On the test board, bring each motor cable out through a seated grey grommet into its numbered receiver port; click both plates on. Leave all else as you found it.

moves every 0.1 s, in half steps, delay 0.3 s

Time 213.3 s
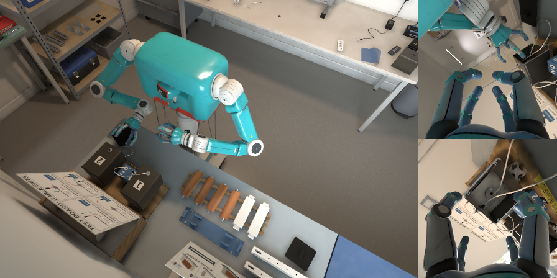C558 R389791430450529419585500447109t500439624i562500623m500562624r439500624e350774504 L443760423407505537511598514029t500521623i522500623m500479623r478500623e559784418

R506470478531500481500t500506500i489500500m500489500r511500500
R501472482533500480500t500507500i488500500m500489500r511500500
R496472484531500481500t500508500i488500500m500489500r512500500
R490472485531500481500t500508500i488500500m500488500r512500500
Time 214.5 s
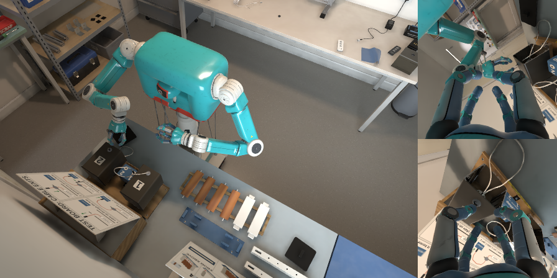C558 R387777418476589462585500448042t500468624i523500624m500523624r476500624e350760481 L443760423407505537511598514029t500521623i522500623m500479623r478500623e559784418

R466480486529500482500t500503499i497500499m500496499r503500499e485446484
R470482489526500483500t500511497i490500495m500489495r511500495e490454485
R477486490519500488500t500498503i508500504m500508504r492500504e493464488
R485492495511500491500t500500501i500500501m500501500r500500501e497478493
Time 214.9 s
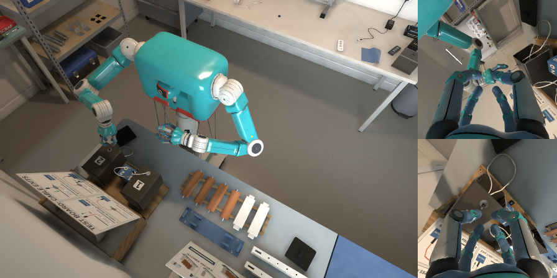C558 R380773415490598484585500448024t500478622i515500621m500515622r485500621e345748477 L443760423407505537511598514029t500521623i522500623m500479623r478500623e559784418

R495494498t500496502i509500504m500509504r491500504
Rt500499501m500506502
hold
hold
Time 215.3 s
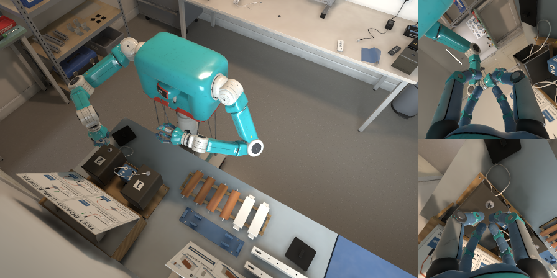C558 R375771413500600500585500448017t500482622i513500621m500513621r487500621e343740474 L443760423407505537511598514029t500521623i522500623m500479623r478500623e558784418

Ri501500500
hold
R501496504
hold
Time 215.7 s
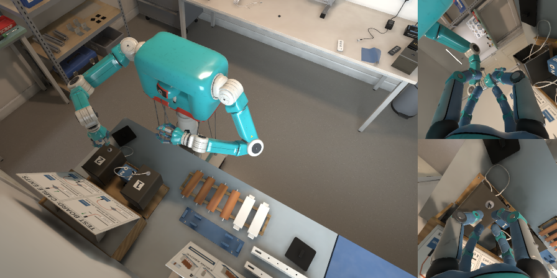C558 R375771413500600500585500448024t500481623i519500623m500518623r482500623e343740474 L443760423407505537511598514029t500521623i522500623m500479623r478500623e559784418

hold
hold
R503520501t500503499i497500499m500497499r503500499e497500503
R504542500t500508497i491500496m500490496r510500496e492496507
R503548501t500503499i497500499m500496499r504500499e492496507
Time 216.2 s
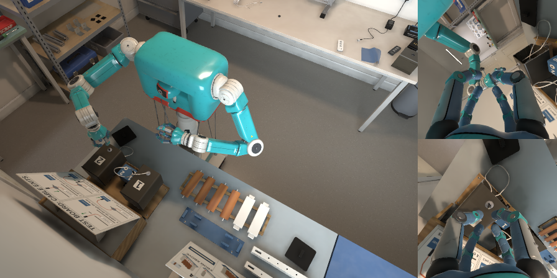C558 R375771413500600500585499448024t500481623i519500623m500518623r481500623e343740474 L443760423407505537511598514029t500521623i522500623m500479623r478500623e559784418

R503544501t500506497i491500496m500491496r509500496e494496507
R503536501500500500500t500497501i503500502m500504502r496500502
R501530502
R501524502t500496502
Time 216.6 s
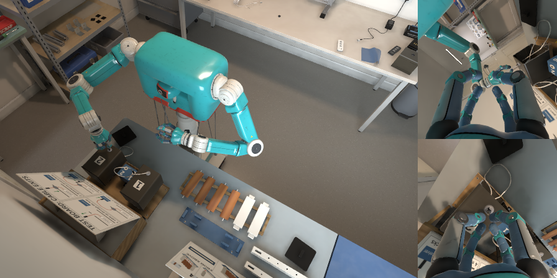C558 R375779413500600500585500448013t500486622i514500621m500513621r487500621e342740476 L443760423407505537511598514029t500521623i522500623m500479623r478500623e558785418

R501518502
R500510500
hold
hold
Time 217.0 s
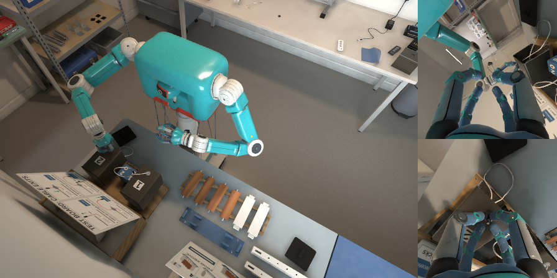C558 R376786413500600500585500448019t500484623i516500623m500516623r484500623e342741477 L443760423407505537511598514029t500521623i522500623m500479623r478500623e559784418

R503496501
Rt500504500i497500500m500496500r504500500
Rt500505500i496500500r505500500
Rm500495500
Rt500505500i496500500m500495500r505500500
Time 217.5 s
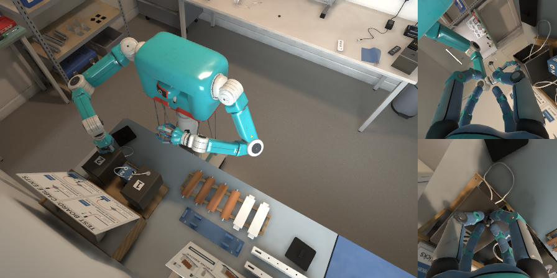C558 R376787413500600500585500448019t500483623i516500623m500516623r484500623e342742477 L443760423407505537511598514029t500521623i522500623m500479623r478500623e559784418

Rt500505500i496500500m500499500r505500500
Ri496500500m500501500r505500500
Rt500503500i495500500r506500500
Rt500499500i501500500r506500500
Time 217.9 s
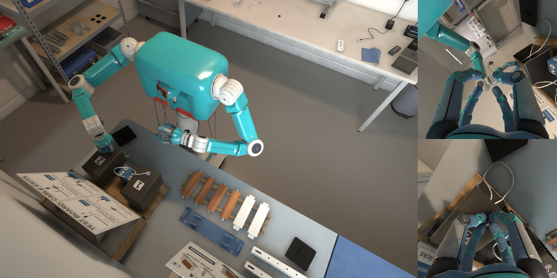C558 R376787413500600500585500448010t500489623i512500623m500513624r489500623e342742477 L443760423407505537511598514029t500521623i522500623m500479623r478500623e559784418

Rt500506497i491500495m500490495r509500495
Ri490500494
Rt500507496m500489495r510500493
Rt500504498m500494498r508500495
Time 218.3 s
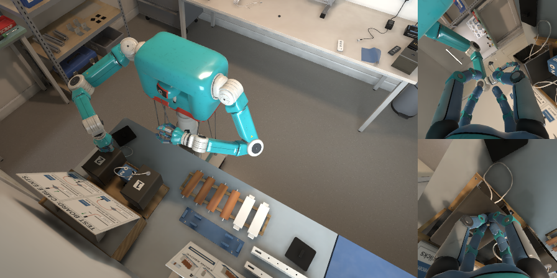C558 R376787413500600500585500448009t500491623i511500624m500514624r492500625e342742477 L443760423407505537511598514029t500521623i522500623m500479623r478500623e559784418

Ri489500495m500493497
hold
R501500502t500504498
hold
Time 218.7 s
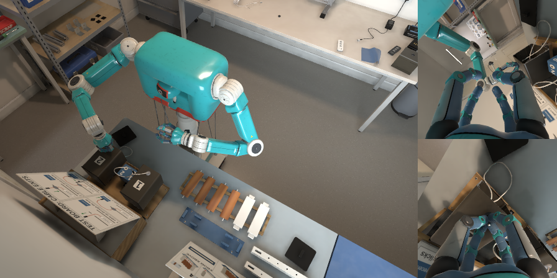C558 R376787413500600500585500448003t500494622i511500623m500510622r494500623e342742477 L443760423407505537511598514029t500521623i522500623m500479623r478500623e559784418

hold
Ri489500494
hold
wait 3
R501498502
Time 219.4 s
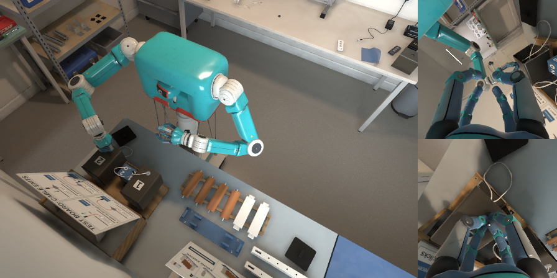C558 R376787413500600500585500448003t500494622i510500623m500510622r494500623e342742477 L443760423407505537511598514029t500521623i522500623m500479623r478500623e559784418

R501496502
hold
R501496502r506500497
hold
hold
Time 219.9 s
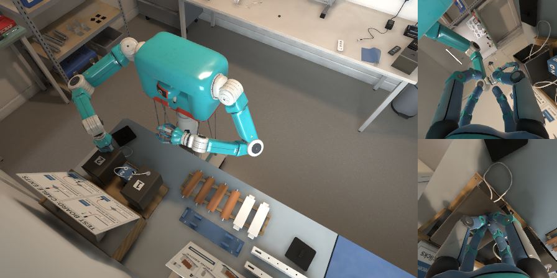C558 R376787413500600500585500448003t500494622i510500623m500510622r494500623e342742477 L443760423407505537511598514029t500521623i522500623m500479623r478500623e559784418

Ri489500494m500492496r507500496
hold
hold
Rm500491495
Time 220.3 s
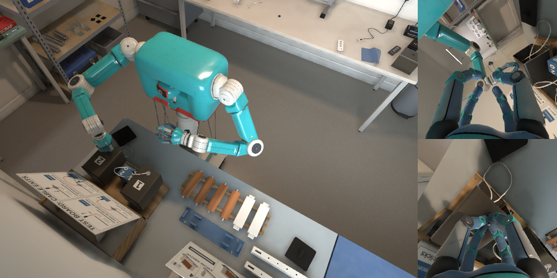C558 R376787413500600500585500448003t500494622i510500623m500510623r494500623e342742477 L443760423407505537511598514029t500521623i522500623m500479623r478500623e559784418

hold
R501496502t500504498i489500494
R501492502t500505497i487500492m500490494r508500495
R501488502t500506496i486500491m500488493r510500494
R500486500t500507496i486500491m500487492r511500494
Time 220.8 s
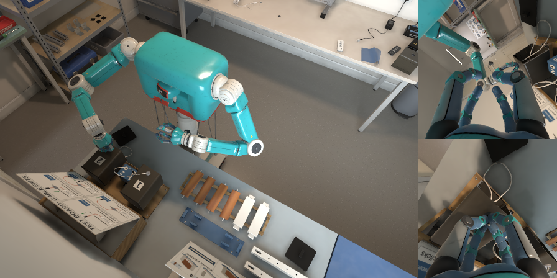C558 R376787413500600500585500448003t500494622i510500623m500510623r494500623e342742477 L443760423407505537511598514029t500521623i522500623m500479623r478500623e559784418

R500488500i487500492m500487492r511500493
R500490500t500508495i486500491m500486492r512500493
Rt500509495i484500490m500485491r514500492
Rt500509494i483500489m500484490r514500491
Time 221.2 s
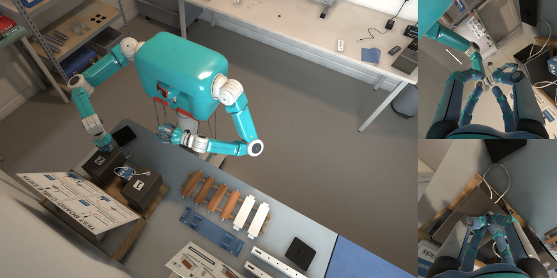C558 R376785413500600500585500448001t500495622i507500622m500509622r494500622e342741477 L443760423407505537511598514029t500521623i522500623m500479623r478500623e559784418

Rt500510493i482500488m499483489r515500490
Rt500511493i481500487m499482488r517500489
Rt500506497i490500494m500490495r509500495
Rt500500501i501500500m500500501r499500500
